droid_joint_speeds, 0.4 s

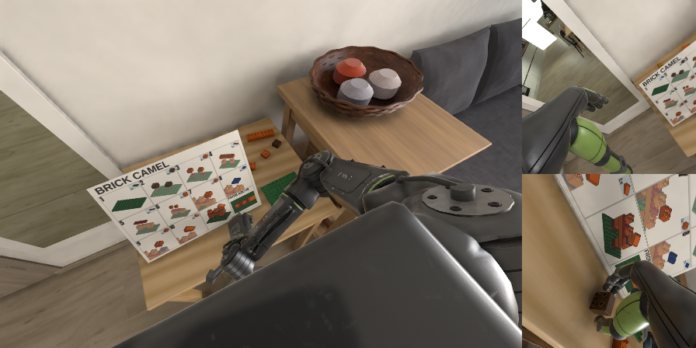R joints 45 15 -115 104 4 -106 92, 295 -85 725, 6 -48 -87, 99 11 0, 41, tips 15 19 124, 24 74 125, 6 75 125, -10 40 66, -22 39 60. L joints 59 116 -17 139 112 -77 38, 266 334 1215, 0 0 -100, -100 0 0, 96, tips 15 12 123, 21 -106 124, 4 -106 125, -13 -107 122, -28 -104 102. Torso joints 471. Base. Head -26 58. Camera 83 -28 1425, 48 -23 -85, -44 -90 0

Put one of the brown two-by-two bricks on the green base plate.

[0.00, 0.00, 0.00, 0.00, 0.00, 0.01, 0.00, 0.71, 0.000, 0.012, 0.000, -0.001, -0.017, 0.000, 0.000, -0.013, 0.000, 0.000, 0.000, 0.000, 0.000, 0.000, 0.000, 0.00, 0.00, 0.00, 0.00, 0.00, 0.00, 0.00, 0.00, 0.000, 0.000, 0.000, 0.000, 0.000, 0.000, 0.000, 0.000, 0.000, 0.000, 0.000, 0.000, 0.000, 0.000, 0.000, 0.000, 0.000, 0.000, 0.000, 0.00, 0.00]
